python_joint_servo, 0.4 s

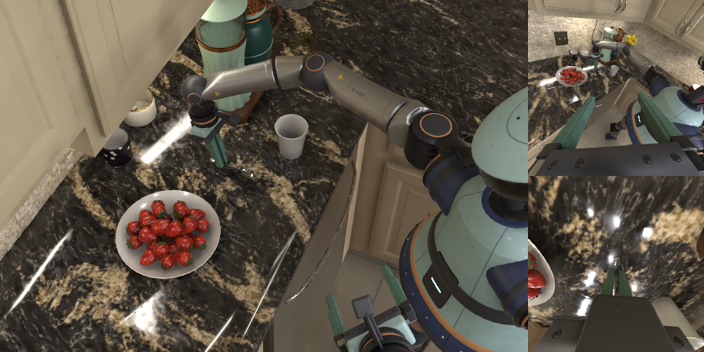R joints 90 68 -111 49 -69 86 -150, 397 -571 957, -14 19 -97, -78 -62 -1, 7. L joints 99 39 -48 83 -41 92 -8, 374 85 1412, -22 -85 -49, -93 2 37, 80. Torso joints 429. Camera 664 500 2330, -20 -57 -80, -94 35 -2
right.servo_j([1.576, 1.187, -1.935, 0.858, -1.200, 1.502, -2.627])
right.gripper.move(0.007)
left.servo_j([1.735, 0.676, -0.830, 1.445, -0.709, 1.613, -0.136])
left.gripper.move(0.080)
torso.move(0.429)

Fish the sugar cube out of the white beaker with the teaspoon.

right.servo_j([1.608, 1.296, -1.905, 1.130, -1.159, 1.479, -2.212])
right.gripper.move(0.000)
